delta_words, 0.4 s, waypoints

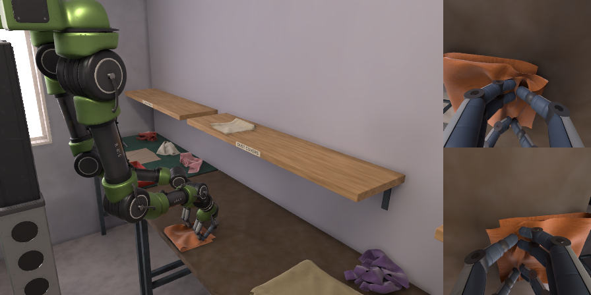R -71 809 1219, -15 99 6, -83 -9 -56, 0, tips 0 -8 143, 12 11 144, -12 7 145. L -118 809 1297, 0 99 -16, 83 9 55, 0, tips 0 7 143, 12 -10 144, -12 -9 145. Base. Camera 1607, 0 33 94, 100 0 0

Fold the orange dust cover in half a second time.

R left 2 down 1 near 2 tipnear 1 tipleft 1t500509496i500492498m500493498 L left 2 near 1 tipnear 1 tipleft 1t500492496i500507498m500508497 B500500500
